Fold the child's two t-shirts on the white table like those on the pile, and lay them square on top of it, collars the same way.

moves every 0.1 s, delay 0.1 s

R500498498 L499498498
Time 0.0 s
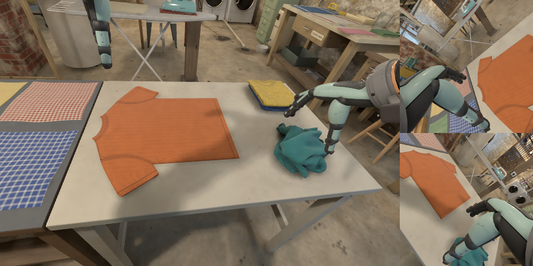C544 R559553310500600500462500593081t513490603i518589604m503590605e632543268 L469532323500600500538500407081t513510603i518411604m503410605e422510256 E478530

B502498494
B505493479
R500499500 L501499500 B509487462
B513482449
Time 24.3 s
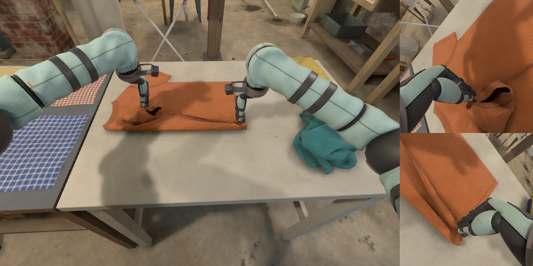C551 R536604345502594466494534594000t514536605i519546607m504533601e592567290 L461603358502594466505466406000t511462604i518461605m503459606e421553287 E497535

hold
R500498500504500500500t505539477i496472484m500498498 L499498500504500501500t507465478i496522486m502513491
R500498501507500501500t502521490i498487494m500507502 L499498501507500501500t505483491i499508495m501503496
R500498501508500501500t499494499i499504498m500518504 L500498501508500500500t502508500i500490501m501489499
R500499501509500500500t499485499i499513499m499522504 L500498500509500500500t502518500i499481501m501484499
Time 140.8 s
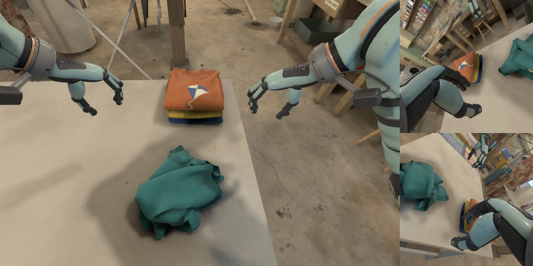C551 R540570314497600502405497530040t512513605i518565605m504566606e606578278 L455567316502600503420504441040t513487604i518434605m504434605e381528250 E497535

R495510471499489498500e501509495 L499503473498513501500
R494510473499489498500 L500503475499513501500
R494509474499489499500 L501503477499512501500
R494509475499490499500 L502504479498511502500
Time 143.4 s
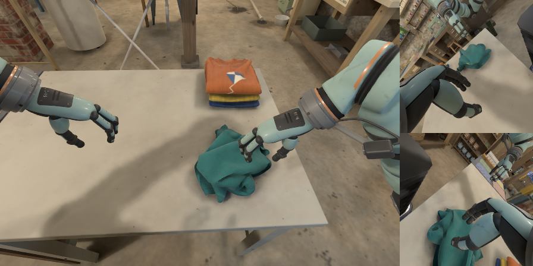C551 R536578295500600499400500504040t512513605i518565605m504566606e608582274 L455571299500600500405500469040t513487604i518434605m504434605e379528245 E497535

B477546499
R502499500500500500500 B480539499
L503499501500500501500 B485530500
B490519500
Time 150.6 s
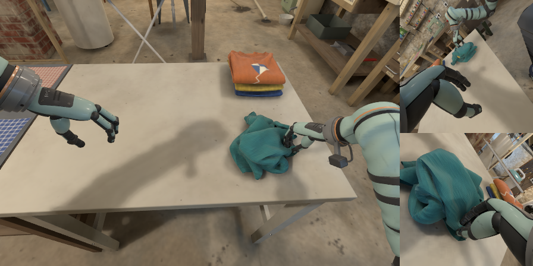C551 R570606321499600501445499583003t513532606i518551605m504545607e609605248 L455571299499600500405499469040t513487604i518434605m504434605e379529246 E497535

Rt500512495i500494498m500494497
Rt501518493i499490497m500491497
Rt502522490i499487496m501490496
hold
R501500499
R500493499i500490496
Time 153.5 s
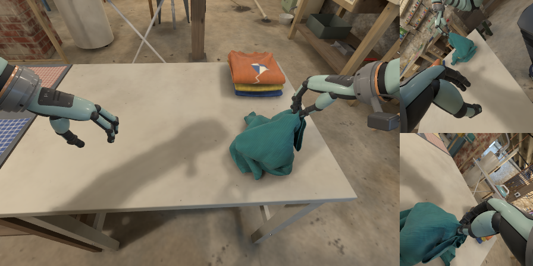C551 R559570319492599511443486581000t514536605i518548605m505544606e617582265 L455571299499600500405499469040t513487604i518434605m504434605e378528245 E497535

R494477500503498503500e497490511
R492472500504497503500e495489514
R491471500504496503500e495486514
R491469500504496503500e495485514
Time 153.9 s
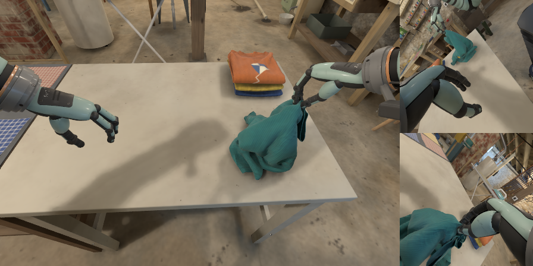C551 R556561319488598515440481578000t514536605i518548605m505544606e616576270 L455571299499600500405499469040t513487604i518434605m504434605e378528245 E497535

R490468500504497503500e493485515
R489468501504497504500
R488467502505496504500
R488466502505496504500
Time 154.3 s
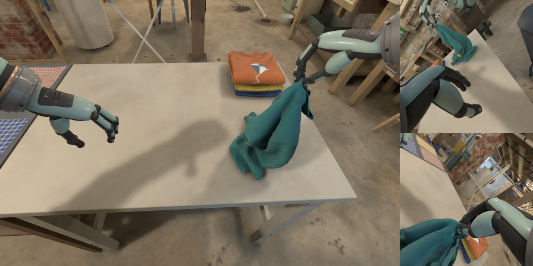C551 R551547321482596520438473573000t514536605i518548605m505544606e613568276 L455571299499600500405499469040t513487604i518434605m504434605e378529245 E497535

R487465503505496504500e486484518
R486465504505496505500e482486519
R485465504505496505500e482486518
R484464505505495505500e480485517
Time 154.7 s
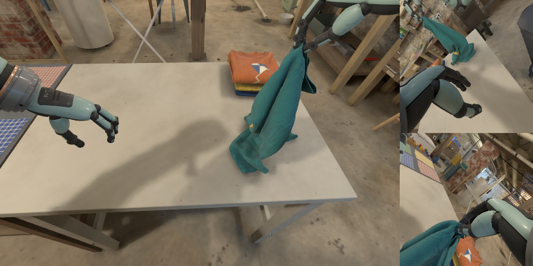C551 R545532323475593525435464567000t514536605i518548605m505544607e607560283 L455571299499600500405499469040t513487604i518434605m504434605e378528245 E497535

R483464506505495506500e478486517
R482465507505495506500e477487516
R482466508506496506500e475487516
R481466509506496506500e473487515
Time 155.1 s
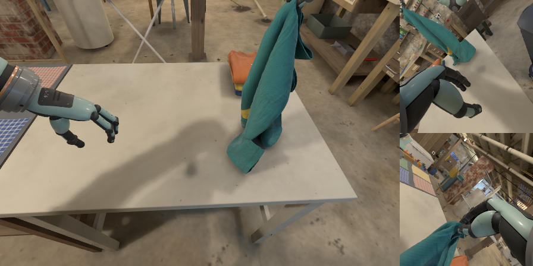C551 R537517326465589530434454559000t514536605i518548605m505544607e598553290 L455571299499600500405499469040t513487604i518434605m504434605e378528245 E497535

R481467509505495505500e472487514
R481469509505495505500
R480471509505496506500
R480472509505497506500
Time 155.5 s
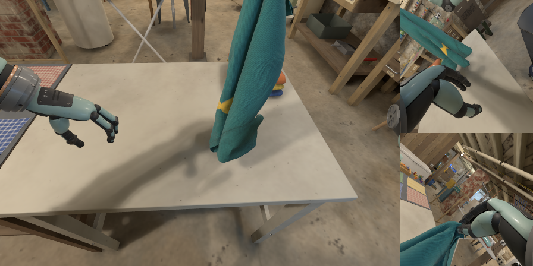C551 R528503331456584533433445551000t514536605i518548605m505544607e586545295 L455571299499600500405499469040t513487604i518434605m504434605e379528245 E497535

R481474508505497506500
R480475508505497506500
R480477509504497506500
R480479509504497505500e473493504
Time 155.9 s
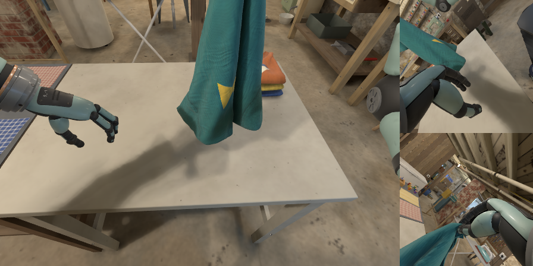C551 R518492335448578535436437544000t514536605i518548605m505544607e576540298 L455571299499600500405499469040t513487604i518434605m504434605e379528245 E497535

R481481509504498505500
R482482508503498505500
R484484507503498504500
R491490504
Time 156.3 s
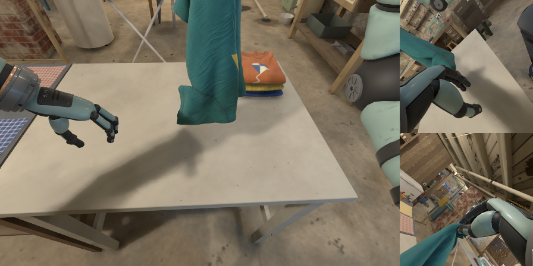C551 R510484340441572536439431538000t514536605i518548605m505544607e567536298 L455571298499600500405499469040t513487604i518434605m504434605e379528245 E497535

hold
hold
hold
hold
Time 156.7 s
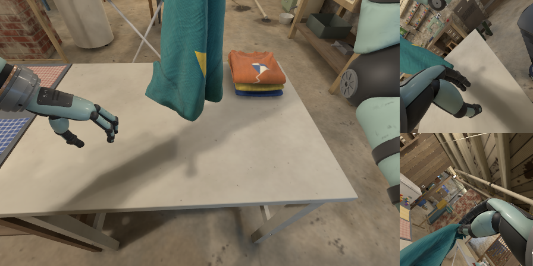C551 R508483341440571537439430537000t514536605i518548605m505544607e566535298 L455571298499600500405499469040t513487604i518434605m504434605e379528245 E497535

hold
R501498497500500501500
hold
hold
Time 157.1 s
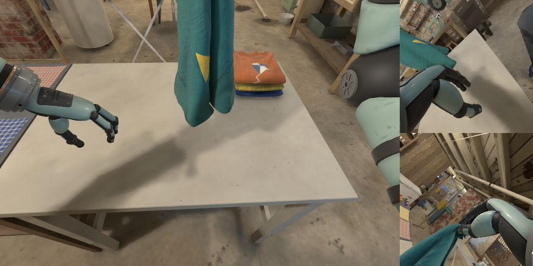C551 R508483340440571537440429537000t514536605i518548605m505544607e566536298 L455571298499600500405499469040t513487604i518434605m504434605e379528245 E497535

hold
hold
E500493
E500471
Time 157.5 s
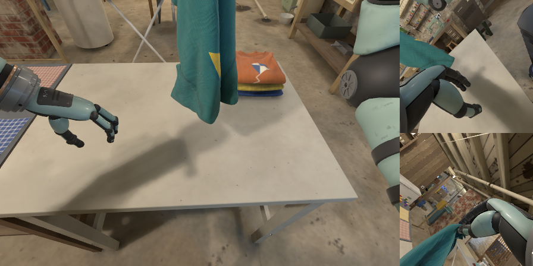C551 R508483340440571537440429537000t514536605i518548605m505544607e566536298 L455571298499600500405499469040t513487604i518434605m504434605e379528245 E497535

E500440
E500415
E500408
E500425
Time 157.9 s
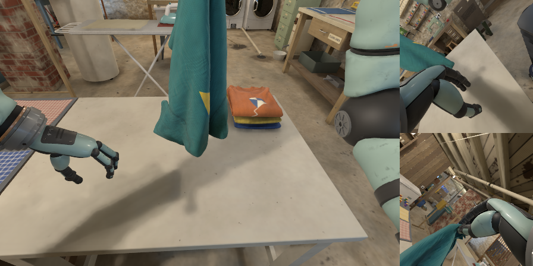C536 R508489338440571537440429537000t514536605i518548605m505544607e566542296 L455577296499600500405499468040t513487604i518434605m504434605e379534242 E497521

hold
hold
hold
hold
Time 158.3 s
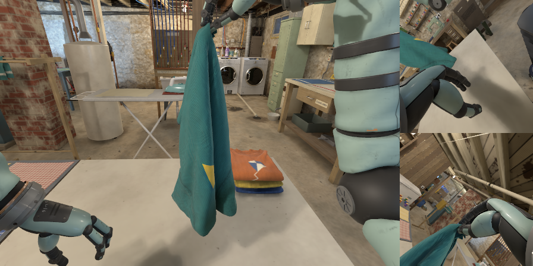C525 R508494337440571537440429537000t514536605i518548605m505544607e566547295 L456582295499600500405499468040t513487604i518434605m504434605e379540241 E497509

hold
hold
hold
hold
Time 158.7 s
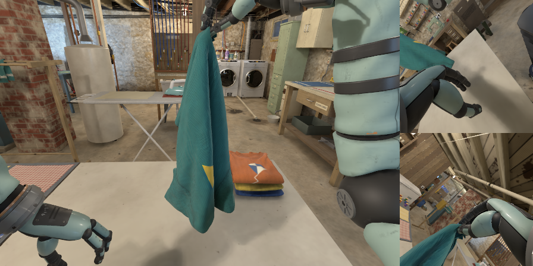C524 R508494337440571537440429537000t514536605i518548605m505544607e566547295 L456582295499600500405499468040t513487604i518434605m504434605e379540241 E497509

hold
hold
hold
hold
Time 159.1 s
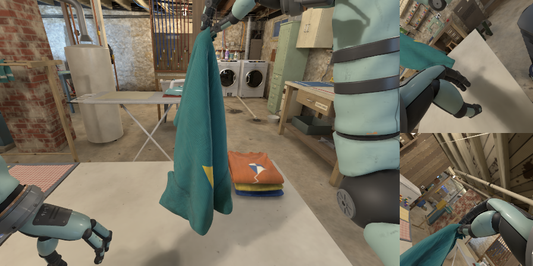C524 R508494337440571537440429537000t514536605i518548605m505544607e566547295 L456582295499600500405499468040t513487604i518434605m504434605e379540241 E497509

hold
hold
hold
hold
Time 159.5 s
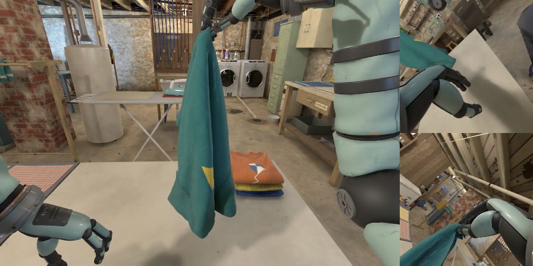C524 R508494337440571537440429537000t514536605i518548605m505544607e566547295 L456582295499600500405499468040t513487604i518434605m504434605e379540241 E497509

hold
hold
hold
hold
